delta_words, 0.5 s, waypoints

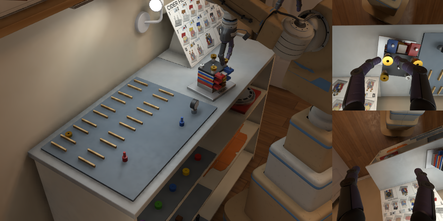R 500 605 1425, 0 100 0, -84 0 -54, 126, tips 0 -74 146, 0 74 147. L 239 738 1268, 0 100 0, -53 0 -85, 30, tips 0 23 146, 0 -23 147. Base. Camera 871, 0 62 78, 100 0 0

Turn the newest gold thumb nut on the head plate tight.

R right 0 tipaway 0 L right 0 ccw 5 close 11t500494500i500505500 B500499500
